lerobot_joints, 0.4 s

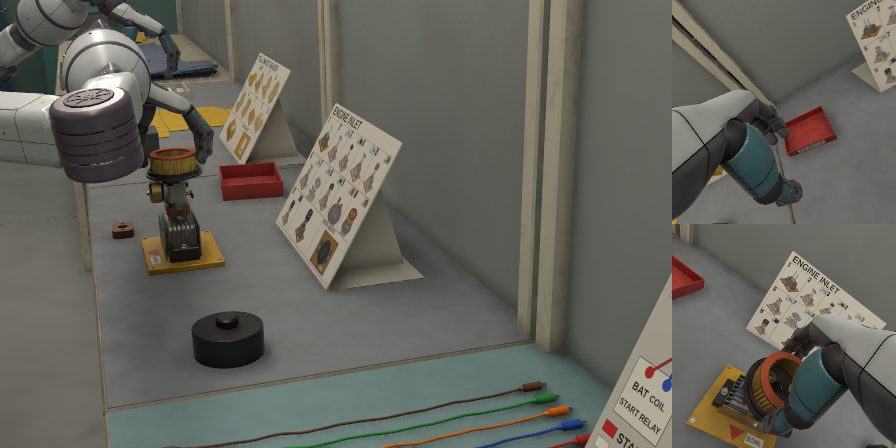R joints 119 47 -78 136 -121 98 -94, 590 -83 209, 1 0 -100, 100 -3 1, 94, tips 21 1 153, 33 116 155, 9 116 155. L joints 92 74 -33 127 74 -93 44, 607 360 314, 0 0 -100, -100 0 0, 70, tips 21 -13 153, 34 -103 155, 9 -103 154. Torso joints 386. Base. Camera 382 -1827 628, 28 91 -31, 95 -31 -3
{"right_j1.pos": 118.7, "right_j2.pos": 46.8, "right_j3.pos": -77.7, "right_j4.pos": 136.2, "right_j5.pos": -121.0, "right_j6.pos": 97.8, "right_j7.pos": -93.9, "right_grip.pos": 79, "right_thumb_x.pos": 21.4, "right_thumb_y.pos": 1.5, "right_thumb_z.pos": 153.4, "right_index_x.pos": 33.4, "right_index_y.pos": 116.0, "right_index_z.pos": 154.8, "right_middle_x.pos": 8.9, "right_middle_y.pos": 116.2, "right_middle_z.pos": 154.6, "left_j1.pos": 92.3, "left_j2.pos": 73.7, "left_j3.pos": -32.7, "left_j4.pos": 127.1, "left_j5.pos": 73.8, "left_j6.pos": -93.4, "left_j7.pos": 44.5, "left_grip.pos": 59, "left_thumb_x.pos": 21.4, "left_thumb_y.pos": -12.6, "left_thumb_z.pos": 153.4, "left_index_x.pos": 33.6, "left_index_y.pos": -102.9, "left_index_z.pos": 154.7, "left_middle_x.pos": 8.8, "left_middle_y.pos": -103.0, "left_middle_z.pos": 154.2, "t1.pos": 386.1, "forward.pos": 0.0, "left.pos": 0.0, "turn_left.pos": 0.0}

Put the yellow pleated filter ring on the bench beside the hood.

{"right_j1.pos": 118.7, "right_j2.pos": 46.8, "right_j3.pos": -77.7, "right_j4.pos": 136.2, "right_j5.pos": -121.0, "right_j6.pos": 97.7, "right_j7.pos": -94.0, "right_grip.pos": 61, "right_thumb_x.pos": 21.4, "right_thumb_y.pos": 5.8, "right_thumb_z.pos": 153.4, "right_index_x.pos": 33.3, "right_index_y.pos": 111.4, "right_index_z.pos": 154.8, "right_middle_x.pos": 9.3, "right_middle_y.pos": 112.0, "right_middle_z.pos": 154.7, "left_j1.pos": 92.4, "left_j2.pos": 73.7, "left_j3.pos": -32.7, "left_j4.pos": 127.1, "left_j5.pos": 73.8, "left_j6.pos": -93.4, "left_j7.pos": 44.5, "left_grip.pos": 59, "left_thumb_x.pos": 21.5, "left_thumb_y.pos": -12.1, "left_thumb_z.pos": 153.4, "left_index_x.pos": 33.6, "left_index_y.pos": -103.0, "left_index_z.pos": 154.8, "left_middle_x.pos": 8.8, "left_middle_y.pos": -102.9, "left_middle_z.pos": 154.3, "t1.pos": 386.1, "forward.pos": 0.1, "left.pos": -0.1, "turn_left.pos": 0.0}
